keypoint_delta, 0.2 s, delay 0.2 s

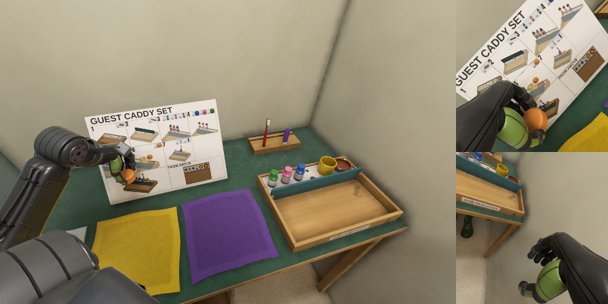R 512 414 41, 2 100 -2, 28 1 96, 42, tips 15 18 124, 21 75 125, 4 75 125, -12 76 122, -28 78 109. L -297 450 404, 3 100 0, 0 0 -100, 41, tips 15 -18 124, 21 -72 126, 4 -75 125, -13 -67 121, -28 -90 109. Base. Head 30 42. Camera 610, 0 67 74, 100 0 0

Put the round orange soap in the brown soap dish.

R500500500499500495502500504t500499500i500500500m500501500r500500500l500501500 L500500500500500515500500485t501486497i500507499m500506498r500500500l500500500 B500500410 E499500
